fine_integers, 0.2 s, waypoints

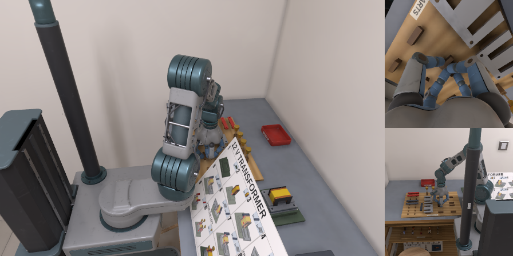R 385 266 26, 1 1 -100, 100 1 1, 35, tips 0 -26 156, 7 0 148, 0 29 157, -7 0 148. Base. Camera 186 -508 764, 13 79 -60, 99 -15 2
38517,26553,2632,22063,22326,164,3550,0,-2594,15620,713,0,14824,0,2856,15695,-713,0,14830,0,0,0

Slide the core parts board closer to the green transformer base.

38432,26444,2719,22076,22331,41,2081,0,-1594,15220,213,0,14524,0,1056,14895,-313,0,14530,6,0,3
